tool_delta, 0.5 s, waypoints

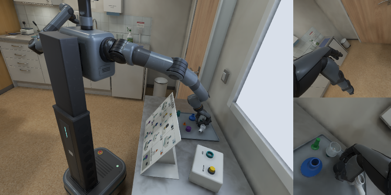R 455 691 884, 0 100 -1, 100 0 -1, 42, tips 17 17 124, 26 76 125, 6 76 125, -13 40 67. L -535 263 1433, 0 100 0, -59 0 -81, 96, tips 17 13 122, 29 -106 123, 6 -107 125, -18 -107 121. Base. Camera 1526, 4 50 86, 100 -8 0

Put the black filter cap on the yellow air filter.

R499500503500500500489t500502500i500491500m500495500r500500500 L500500500 B500500500
